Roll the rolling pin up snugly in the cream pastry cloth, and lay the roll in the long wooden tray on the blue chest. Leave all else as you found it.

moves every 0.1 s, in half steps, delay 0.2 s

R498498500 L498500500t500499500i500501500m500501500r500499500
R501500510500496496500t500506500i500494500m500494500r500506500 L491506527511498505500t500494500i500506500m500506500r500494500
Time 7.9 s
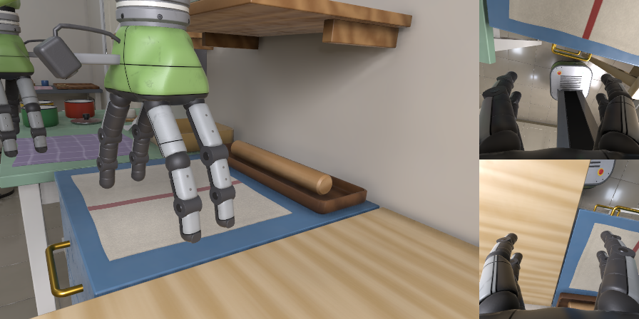C516 R481530326500600500430500571126t518426647i518574647m482574647r482426647e429495277 L413530378500600500570500429126t518574647i518426647m482426647r482574647e352495340

R503502525503488492500t500512500i500489500m500489500r500511500 L481514572531492514500t500488500i500512500m500512500r500488500
R506504537505482489500t500511500i500489500m500489500r500511500 L476516604544488519500t500489500i500511500m500511500r500488500
R507506541506480487500t500509499i500490499m500490499r500510499 L472512616550488520500t500491500i500511500m500511500r500489500
R507506541504480486500t500506500i500489500m500489500r500511500e504514515 L472502618552490518500t500494500i500511500m500511500r500489500
R505504539504480486500t500505500i500489500m500489500r500511500 L474490618552490516500t500495500i500511500m500511500r500489500
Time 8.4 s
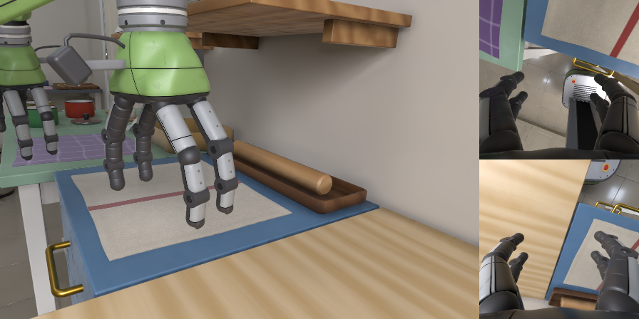C516 R482531333507600503423504563105t518439647i518561647m482561647r482439647e431499279 L409533397487596525573526437105t518561647i518439647m482439647r482560647e356499342

R506502535504480486500t500505500i500488500m500488500r500512500 L474480616554492517500t500495500i500511500m500511500r500489500
R506504533502482486500t500507500i500489500m500489500r500511500 L476472616555494515500t500493500i500511500m500511500r500489500
R508506531500482484500t500508500i500489500m500489500r500511500 L478466614555496513500t500492500i500511500m500511500r500489500
R508504531500482484500t500508500i500489500m500489500r500511500 L481460613555498513500t500492500i500511500m500511500r500489500
R509504529500482484500t500509500i500495500m500495500r500505500 L483454611557502513500t500491500i500505500m500505500r500495500
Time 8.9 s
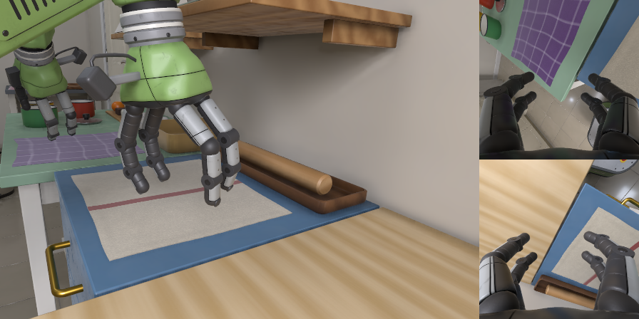C516 R485533343518598506414513549078t518449647i518544647m482544647r482456647e431502283 L402528428472573562571559461078t518551647i518456647m482456647r482543647e361507346

R507504525498482486500t500509500i500495500m500495500r500505500 L485450609555506513500t500491500i500505500m500505500r500495500
R505504523496482485500t500509500 L490446604555510515500t500491500
R506504521494482485500t500502499i500495499m500495499r500505499 L496446600553514514500t500498499i500506499m500506499r500494499
R504506519491482487500t500510498i500482496m500482496r500518496 L503448595551520514500t500490498i500518496m500518496r500483496
R502506514491484487500t500502500i500498500m500498500r500502500 L511450590548526516500t500498500i500502500m500502500r500498500
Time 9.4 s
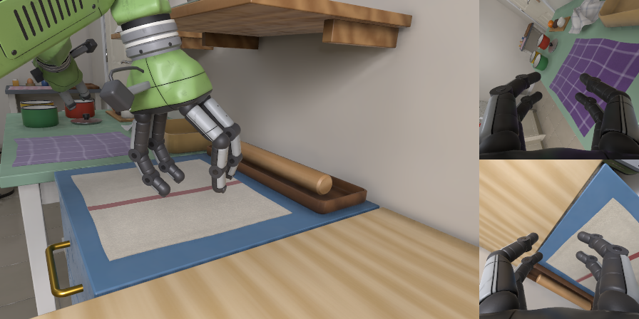C516 R487534350530595506410526534058t518462647i518536647m482536647r482464647e431505286 L399514457469534589561579491058t518538647i518465647m482465647r482535647e364512350

R501506512491484489500t500509499i500492499m500492499r500508499 L520456583545532515500t500498501i500495501m500495501r500505501
R497508506487484490500t500498501i500509502m500509502r500491502 L531462574538538517500t500502501
R494510503485484492500 L543472561532544516500
R494510501485484492500 L555480549524550515500
R494508501485484492500 L562494534514554514500
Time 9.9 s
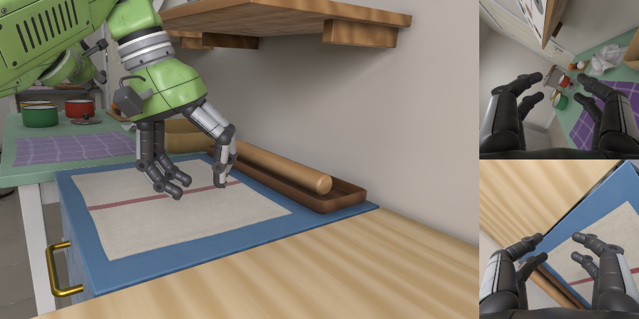C516 R488536353538593501409537517050t518466646i518532647m482532647r482468647e431505288 L406503479494498600549587505055t518535647i518465647m482465647r482535647e364516355

R496508498483484494500 L568506518509554513500
R496506498485486494500 L568512502503550510500
R498506498487488494500 L564518489497544510500
R498504498489490495500 L556520485493540507500
R498504498488490497500 L555520478491538505500
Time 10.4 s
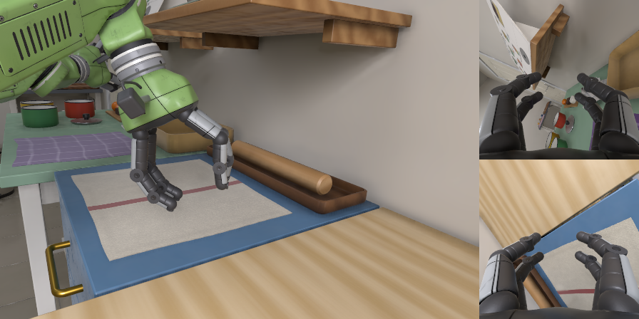C516 R487538353543590494410544500054t518464647i518535647m482535647r482465647e430504289 L424505483536494593539592491055t518535647i518465647m482465647r482535647e363511358

R498502496488492497500 L554522470489536505500
R498504496488492497500e500500504 L555526464487534507500e508404517
R500504496486490496500 L560530453485538506500
R500504496484488496500 L565534441481542506500e505460511
R501506494485488494500e498492504 L567540427475546507500e502492504
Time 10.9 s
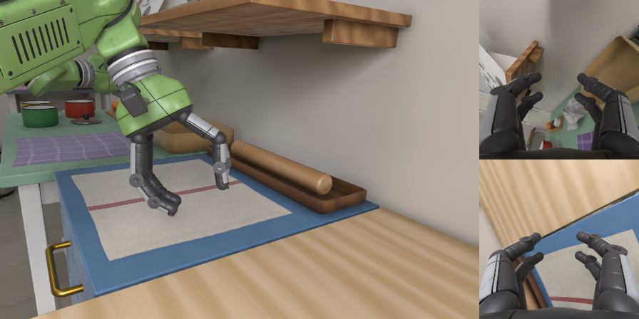C516 R487540352548587487412546486054t518464647i518535647m482535647r482465647e430503290 L441512474565506576527591469055t518536647i518464647m482464647r482535647e364489361

R501504492483488494500e498494500 L564540417471546509500e502502500
R501502490480488496500e499492506 L559536406469546508500e502504498
R501504492480488496500e499494508 L556534398469546508500e502512496
R503502492480488496500 L551528391469546508500e502518496
R503500490480488496500e501496506 L542524384469548510500e501524494
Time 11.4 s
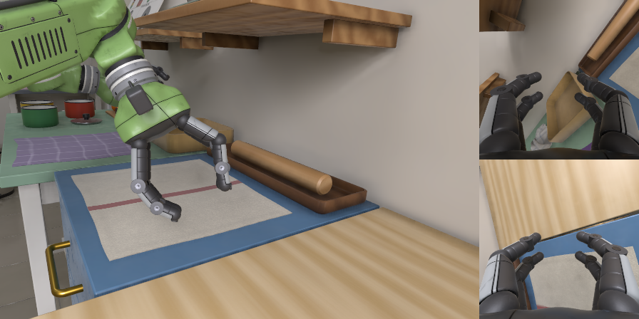C516 R488541351553583479416546470054t518464647i518535647m482535647r482465647e429502292 L456522454586524545507582444055t518536647i518464647m482464647r482535647e364489360

R503500490480490496500e501492508 L532520379470548513500
R503500490480490496500 L525516376472546515500
R505500491480490498500 L515514373472546517500
R506502487478490497500 L501520375471546521500
R507498489478490497500 L486522382475544525500
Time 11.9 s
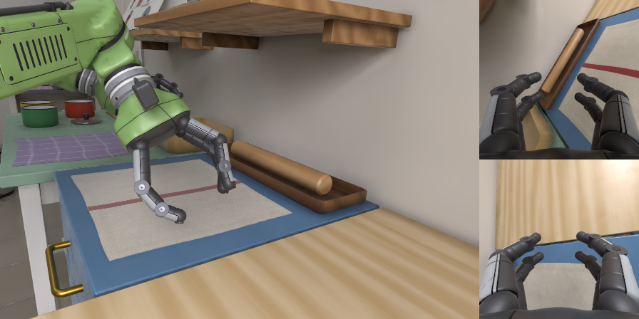C516 R489541348558575469422541453054t518464647i518535647m482535647r482465647e429500294 L465528419591542497469562428055t518536647i518464647m482464647r482535647e365489358

R507498489478490497500 L469530392478542530500
R507496489478492497500 L453538404484538536500
R508496487478492497500 L439546420487534541500
R505498489482492498500 L444542443490528537500
L467524472493516521500
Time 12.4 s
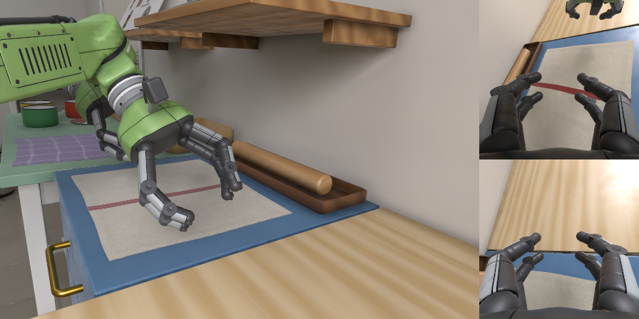C516 R491540345562568461426533441054t518464647i518535647m482535647r482465647e429498296 L455537396572561466436539434055t518536647i518464647m482464647r482535647e364489356

L489506491
hold
hold
hold
hold
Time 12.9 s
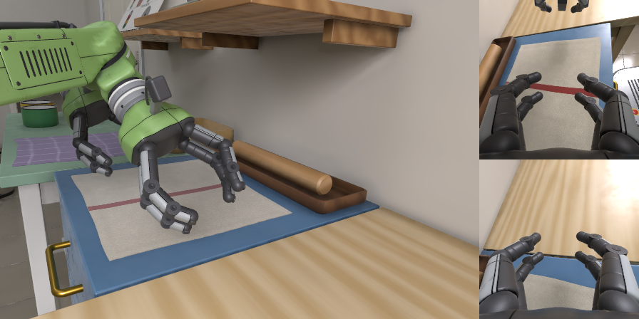C516 R492540345563566459428531438054t518464647i518535647m482535647r482465647e429498296 L451540392563566459428531438055t518536647i518464647m482464647r482535647e365488357

R498498496 L498498496
L499498494
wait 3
Le500506500
R500496498
Re502506502 L498496498e500520500
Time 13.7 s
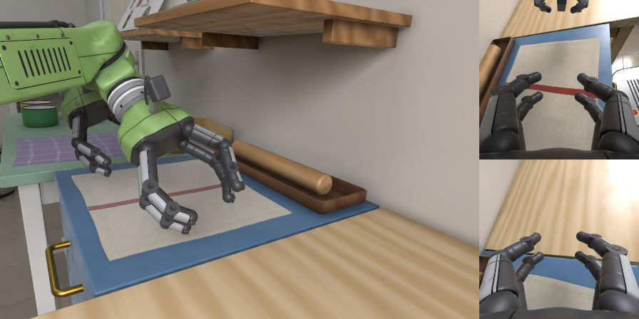C516 R492540344563566459428531438054t518464647i518535647m482535647r482465647e429498296 L451540392563566459428531438055t518536647i518464647m482464647r482535647e365489356

Re502510502 Le500526500
R498500498e502516502 Le500534500
Re502518504 Le500534500
Re502520504 Le502540502
Re502520504 Le502542502
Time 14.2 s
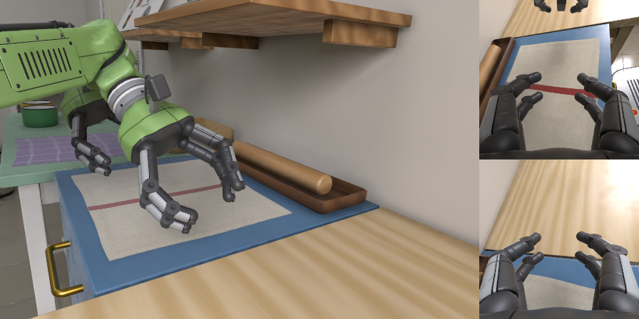C516 R492540344563566460428531438054t518464647i518535647m482535647r482465647e429501296 L451540392563566459428531438055t518536647i518464647m482464647r482535647e364496356

Re502520504 Le504540502
Re502520504 Le504538504
Re502518504 Le504536504
Re502516504 L500500498e505534507
Re501516506 Le505530507
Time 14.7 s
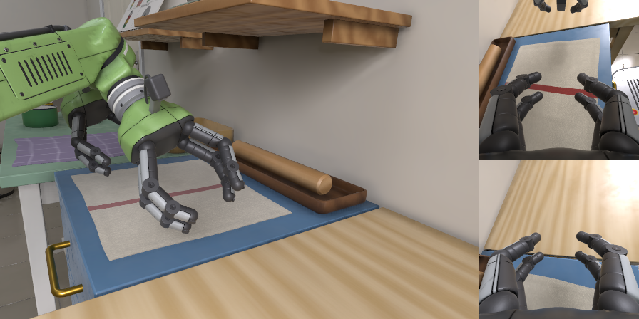C516 R492540344563566460428531438054t518464647i518535647m482535647r482465647e429506296 L451540392563566459428531438055t518536647i518464647m482464647r482535647e365506356

R500500498e502514504 Le505528507
Re502512504 L498500498e504522504
Re502508504 Le504514504
R498500498
hold
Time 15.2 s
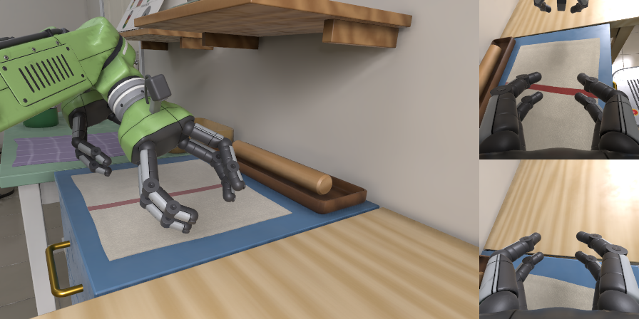C516 R492540344563566459428531438054t518464647i518535647m482535647r482465647e430510297 L451540392563566459428531438055t518536647i518464647m482464647r482535647e365512357

hold
hold
B502503499
B507512495
B515526490
B522538485
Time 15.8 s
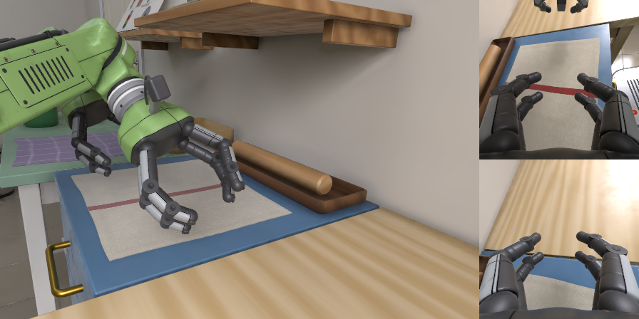C516 R492540345563566459428531438054t518464647i518535647m482535647r482465647e429510298 L451540392563566459428531439055t518536647i518464647m482464647r482535647e365512359

B527546482
B528548481
B526545482
B521536485
B513522491
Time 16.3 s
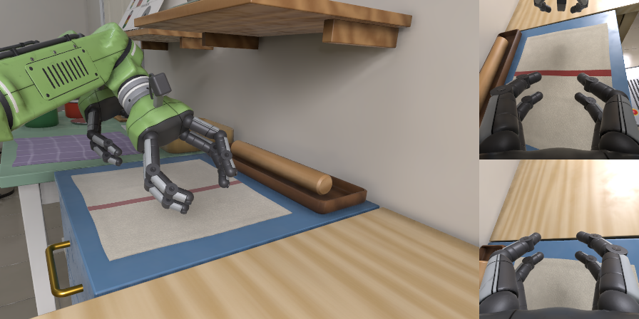C516 R489540362561566456424531442054t518464647i518535647m482535647r482465647e424510320 L451541412561566455424531442055t518536647i518464647m482464647r482535647e363512384

B507509496
R501498490 B512507495
B524513490
B537520485
B541523484
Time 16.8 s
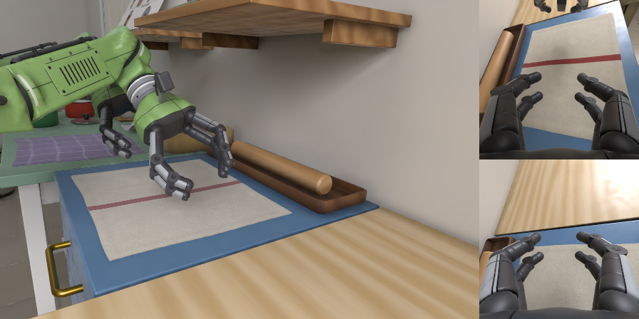C516 R489540368559566454423532445054t518464647i518535647m482535647r482465647e424510329 L453539419560566454423532445055t518536647i518464647m482464647r482535647e366512395

B538521486
B527515490
B512507495
hold
hold
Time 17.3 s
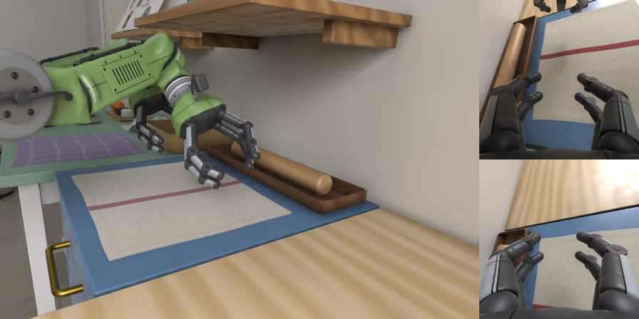C516 R500541384557566451420530448054t518464647i518535647m482535647r482465647e431510343 L466541436557565450420530448055t518536647i518464647m482464647r482535647e375512411

hold
hold
hold
hold
hold
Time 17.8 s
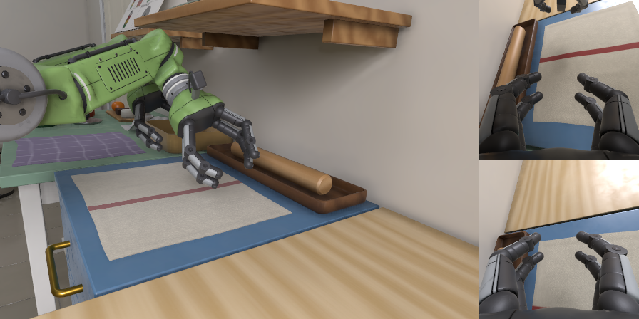C516 R499540382557566451420531448054t518464647i518535647m482535647r482465647e431510343 L465540434557566451420531449055t518536647i518464647m482464647r482535647e376512411

hold
hold
R506500503 L506500503
R536502522500502500500 L537502525
R568502542 L571502545500502500500
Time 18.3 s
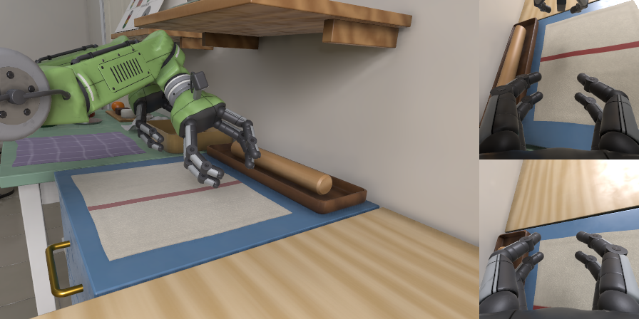C516 R499540382557566451420531448054t518464647i518535647m482535647r482465647e431510343 L465540434557566451420531449055t518536647i518464647m482464647r482535647e376512412

R586500553500502500500 L590502557
R588502555500502500500 L594502559502502500500
R588502553 L590502557502500502500
R586502553502500500500 L588500555500500502500
R587504551502498502500 L588504553500500502500
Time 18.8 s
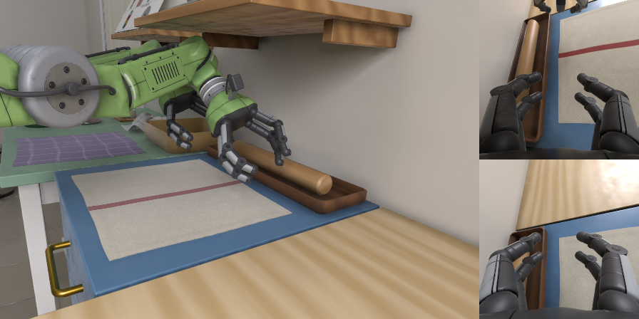C516 R517541393555566448418530450055t518464647i518535647m482535647r482465647e445507361 L484541447555566449419530450055t518536647i518464647m482464647r482535647e395507428

R585504550500498504500 L585506550500498502500
R559504533 L557504533
Re518496516 Le522496515
hold
L495496495
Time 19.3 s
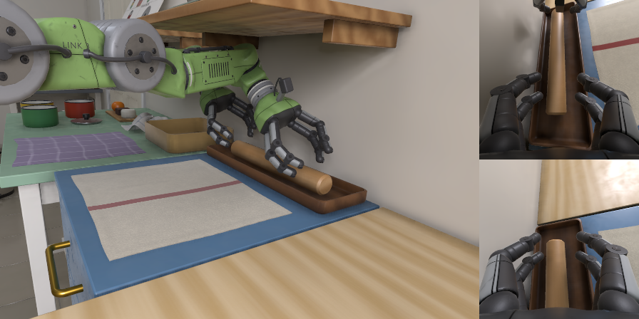C516 R536543405553566447417526451055t518464647i518535647m482535647r482465647e458499374 L504543458553566447418527450055t518536647i518464647m482464647r482535647e411497440

hold
hold
hold
hold
hold
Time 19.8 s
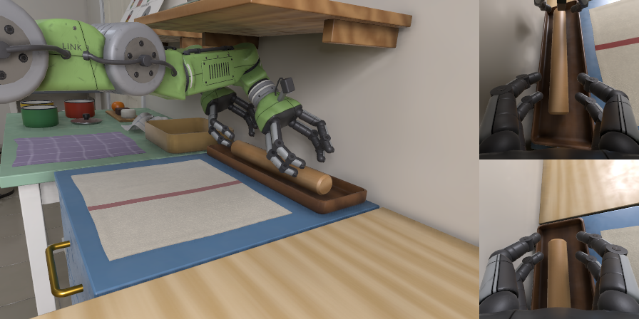C516 R536543405554567448418528450055t518464647i518535647m482535647r482465647e458500373 L503543458554566449418528450055t518536647i518464647m482464647r482535647e410498440

hold
L498496498
hold
hold
hold
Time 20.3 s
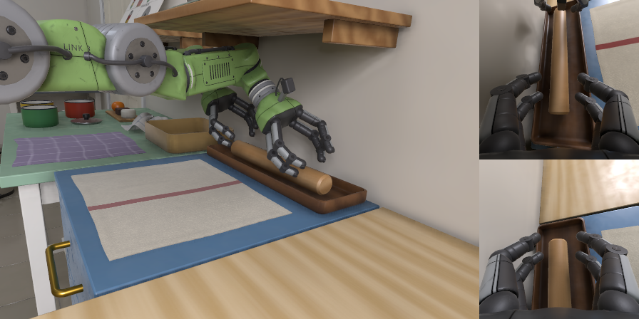C516 R536543405554567448418528450055t518464647i518535647m482535647r482465647e458500373 L503542458554566449418528450055t518536647i518464647m482464647r482535647e411498440

R509518505495498509500 L506518503495500509500
R517536510490498517500 L511536507490498519500
R517542510490498517500 L511542507490498517500
R507536505495498511500 L506538503495498509500
R500520500 L500520498
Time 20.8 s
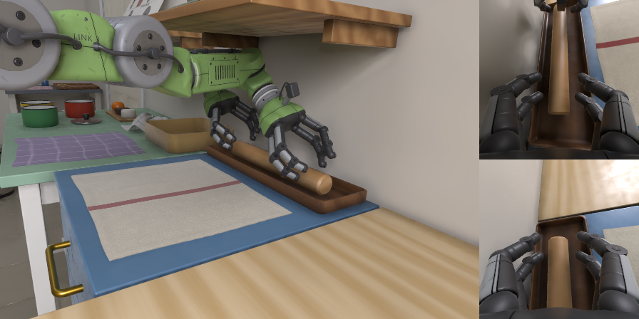C516 R538547406549568445416519448055t518464647i518535647m482535647r482465647e463494379 L505547459549568446417519448055t518536647i518464647m482464647r482535647e416493444

Re504510502
L495496495502500500500
hold
hold
Rt500503500i500497500m500497500r500503500 Lt500497500i500503500m500503500r500497500
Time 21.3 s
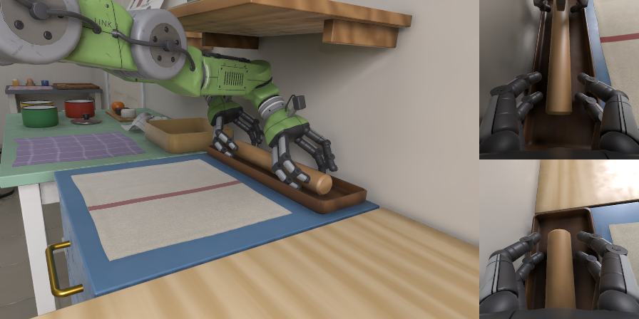C516 R538551407547569445416515448055t518464647i518535647m482535647r482465647e464495379 L505551460547569445416516448055t518536647i518464647m482464647r482536647e418493445

Rt500508500i500491500m500491500r500509500 Lt500491500i500509500m500509500r500492500
Rt500506500i500495500m500495500r500505500 Lt500494500i500505500m500505500r500495500
Rt500508499i500489498m500489498r500511498 Lt500492498i500511498m500511498r500488498
Rt500502500i500498500m500498500r500502500 Lt500498500i500502500m500502500r500498500
Rt500505500i500495500m500499500r500505500 Lt500496500i500505500m500505500r500495500
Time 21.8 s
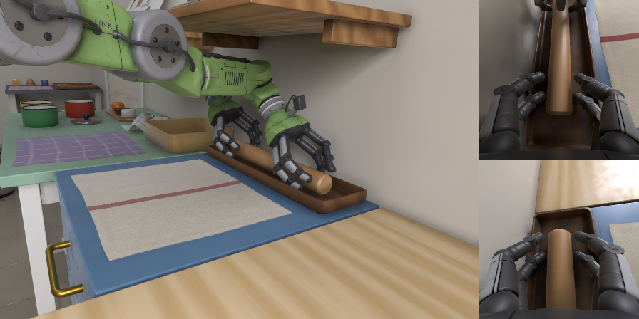C516 R539551407547569445416515447042t518471647i518529647m482529647r482471647e464495379 L505551460547569445416516448043t518529647i518470647m482470647r482530647e418493445

Rt500507498i500490497m500488497r500512497 Lt500494499i500509498m500510498r500490498
Rt500516494i500476491m500474491r500525491 Lt500485495i500523492m500524492r500476492
Rt500518492i500473488m500468487r500530487 Lt500481492i500527488m500530487r500469487
Rt500509497i500484494m500475491r500525491 Lt500490496i500515494m500524491r500475491
R496496496t500499501i500494498m500485495r500517495 Lt500510504i500491504m500501501r500496500
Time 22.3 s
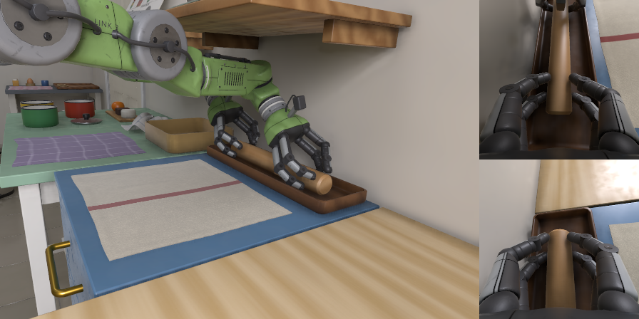C516 R539552407547569445416515448016t518484643i518517644m482525646r482474646e464495379 L505551460547569445416516448016t518516643i518484644m482476646r482527646e418493445

R496488496t500491504i500504502m500495499r500507499 L496488496t500512505i500489504
R495478495502500498500t500490503i500506502m500497499r500505499 L495478495502500498500t500513505i500487505r500495500e495512495
R483464488505500493500i500506502m500498499r500504499 L483466488505500493500t500503501i500495501r500494500
R465460476507500489500t500498501i500505502m500497500r500504500 L467462476507500489500t500498499i500501499m500504499r500493499
R442468461507500491500m500496500 L444468461505500491500t500497499i500503499m500505499r500493499
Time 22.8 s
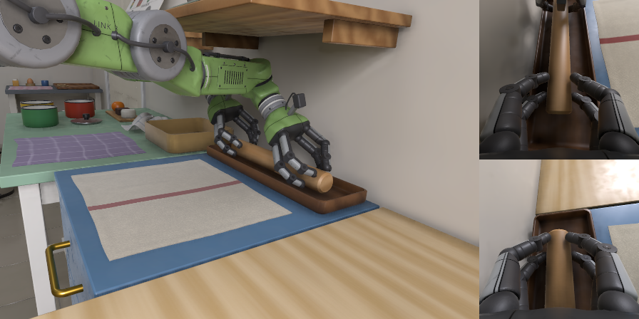C516 R539549407548568445417517448026t519477645i518520645m482526646r482473647e462496378 L505549460548569445417517448037t519526648i518474648m482473648r482527647e415496443

R451480468m500495500r500505500 L453480468m500506499r500493499
Rr500506499 L478494483m500507498r500492498
R500500498498502500500m500493499
Rr500506498 Lm500508498r500491497
Rm500492498r500507498
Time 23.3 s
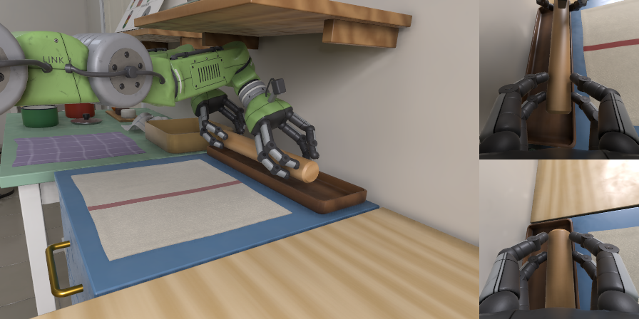C516 R530543401552568448418523448030t519476646i518523647m482527647r482474648e454503370 L496544454552568448418523448031t519524647i518476647m482473647r482526648e406503436

Rm500492498 Lm500509498r500491497
Rm500491498r500508498 Lm500510497r500490497
Rm500491498
Rm500490498 L498498498m500511497
R478496485r500509497 L478496485r500489497
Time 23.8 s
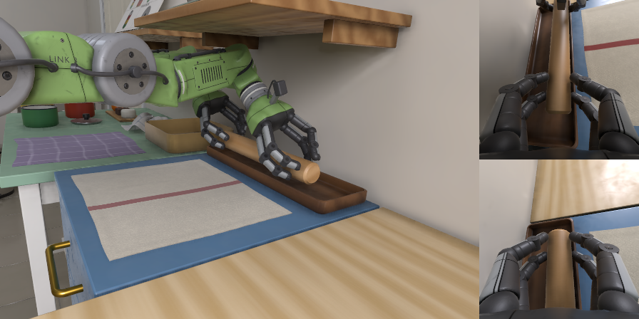C516 R530544401552568448418523448030t519476646i518523647m482527647r482474647e454503370 L497544454552568447418523448031t519523647i518476647m482474647r482526647e406503436

R446492465502500498500m500489497 L448490466502500496500m500511497
R423490451m500489497r500510497 L423488451m500512497r500488497
R416492444m500488497 L416490446r500488496
R418496446r500511497 L418496446m500513497r500487496
R421502450498502500500m500488497r500512497 L422502448
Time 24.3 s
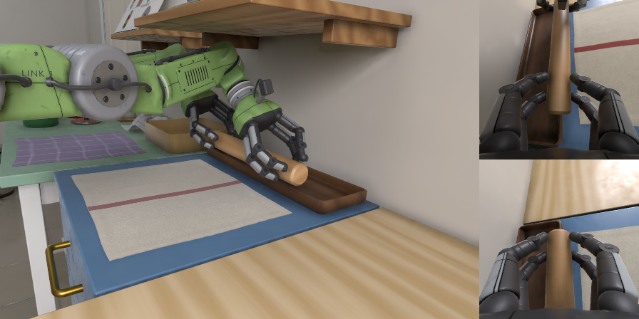C516 R520543395553568449418525448030t519477646i518523647m482526647r482474647e444509359 L486543448553567449418525448031t519523647i518476647m482474647r482526647e394509427

R444502465 L444502465m500514496
R474500483m500487496r500513496 L474500483r500486496
R495498495 L495498495m500515496
Rm500486496 Lr500485496
Rr500514496
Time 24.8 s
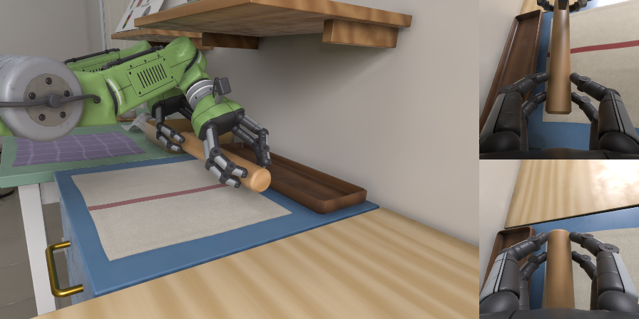C516 R506543386553568449418525448030t519477646i518523647m482526647r482474647e437511351 L473543439553567449418525448031t519523647i518476647m482474647r482526647e384512419

Lm500516496
Rm500485496r500515496 Lm500516495r500484495
hold
Rm500485495 Lm500517495r500483495
Rm500484495r500516495
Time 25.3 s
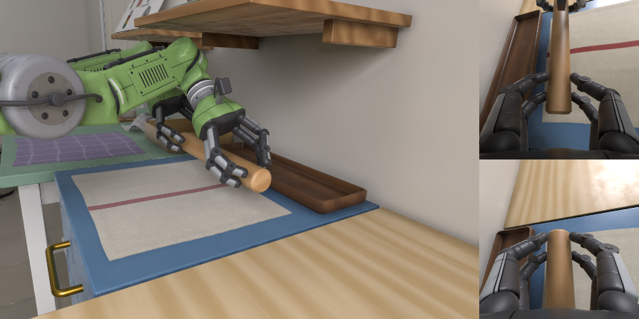C516 R506543386552567448418524449030t519477646i518523647m482526647r482474647e437511351 L473543439553567448418525448031t519523647i518476647m482474647r482526647e384512419

R500498500 L500498500r500482495
R502498500r500517495 L502498500m500518495 B498500500
R506498503m500483495 L504498502 B496500500
R508498503r500518495 L508498503m500518494r500481494 B494501500
R509496505 L509496505 B493501500
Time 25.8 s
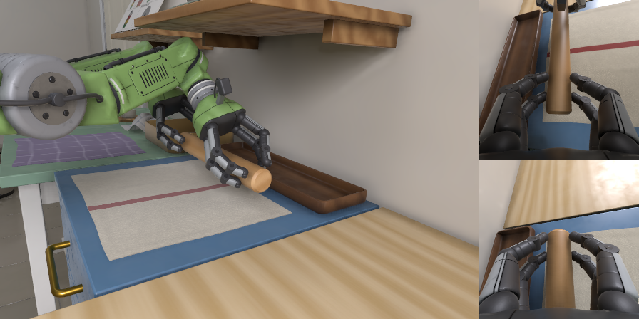C516 R506543386552567448418524449030t519477646i518523647m482525647r482474647e437511351 L473543439553567448418524448031t519523647i518476647m482475647r482526647e384512419

R513498508m500482494 L513498508m500519494r500480494 B491501500
R517496510r500519494 L517498510 B490501500
R519498510 L519498510r500479494 B488501500
R521498511m500481494 L521496511m500520494r500479493 B487501500
R523498513r500520494 L523498513 B485501500
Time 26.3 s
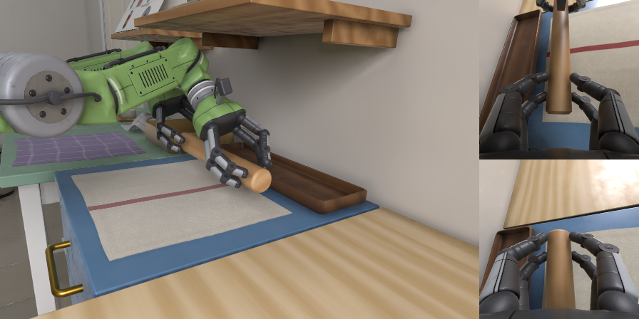C516 R506543387552567448418524449030t519477646i518523647m482525647r482474647e436510352 L473543440553567448418524448031t519523647i518476647m482475647r482526647e384511420

R525498513 L525496513r500478493 B485502500
R526496515m500480493 L526496515 B484502500
R526496515r500521493 L526498515m500521493 B484502500
R526498517 L526498517r500477492 B483501500
R526498515m500479493 L526496515 B482501500
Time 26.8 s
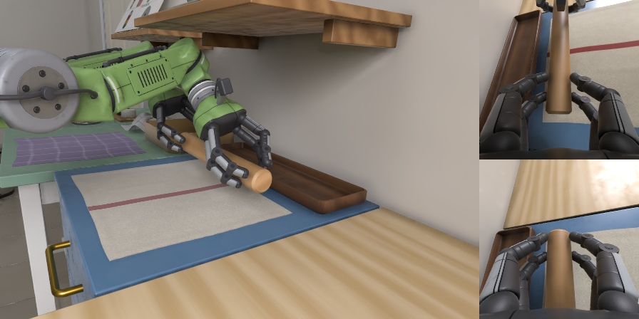C516 R506543387552567448418524449030t519477646i518523647m482525647r482475647e434509353 L473543440552567448418524449031t519523647i518476647m482475647r482526647e383508421

R528496515r500522493 L526496515m500522493 B482501500
R527496513 L527498513r500476492 B483502500
R526496515m500478492 L526498515 B484502500
R524500515 L526498515m500523492 B484502500
R524498515r500523492 L524496515r500475491 B485501500
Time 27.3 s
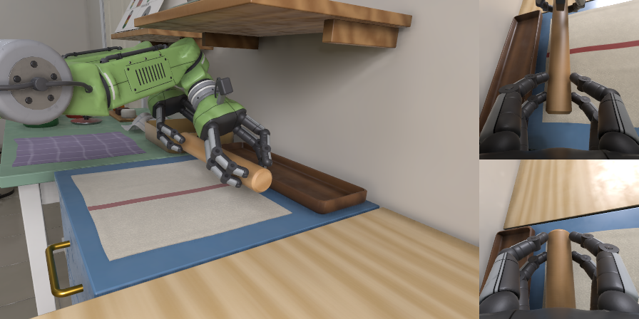C516 R506543386552567448417524449030t519477646i518523647m482525647r482475647e432506354 L473543439552567448418524449031t519523647i518476647m482475647r482525647e382505421

R521498511m500477492 L521496513 B486501500
R519496510 L519496510m500524492 B488501500
R517498508r500524492 L517498508 B489501500
R515496508 L515496508r500474491 B490501501
R513498508m500476491 L513498508m500525491r500474490 B491501501
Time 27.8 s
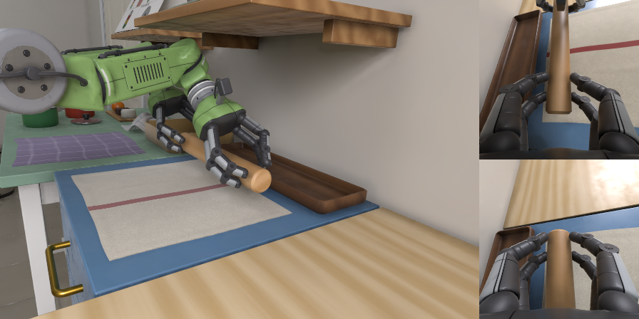C516 R506543386552567448418524449030t519477646i518523647m482525647r482475647e430503355 L473543439553567448418524449031t519523647i518476647m482475647r482525647e382502421

R507496505 L507496505 B494501500
R506496503r500525492 L506498503 B496500499
Rm500475491 Lr500473490 B497500500
Rr500525491 Lm500526491
hold
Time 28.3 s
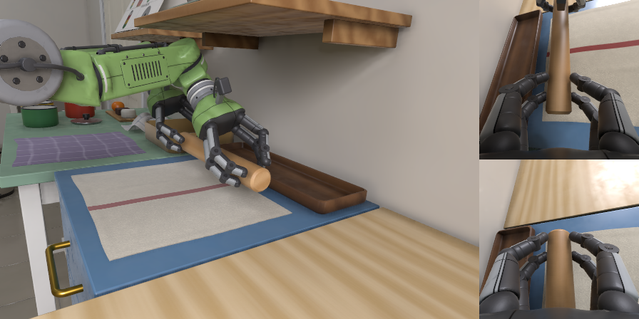C516 R506543387552567448418524449030t519477646i518523647m482525647r482475647e429502355 L473543440553567448418524448031t519523647i518476647m482475647r482525647e381500421

Rr500526491 Lm500526490
R498498498m500474490 Lm500527490r500472489
L498496498
Rr500526490
Rm500473490r500527490
Lm500528490r500471489
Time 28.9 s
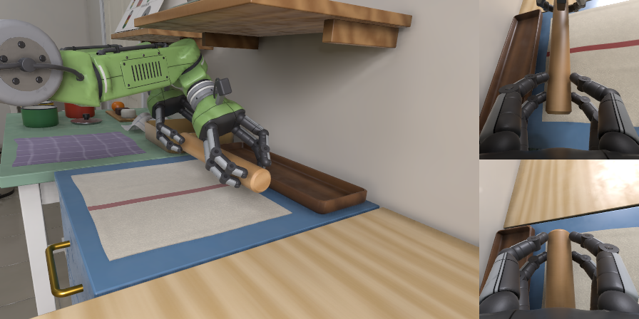C516 R506543387553567448418524449030t519477646i518523647m482525647r482475647e429502355 L473543440553567448418524448031t519523647i518476647m482475647r482525647e381500421

Lm500528489
Rm500473489
R496498496m500472489 L496498498r500471488
R470500478r500528489 L470500480m500529489
R433500456500500502500 L435500456500502502500r500470488
R407504439498502502500 L408502441
R399502436498502502500m500471489 L403502436498502502500m500530488
R412516443496502504500r500529489 L414518443495502505500
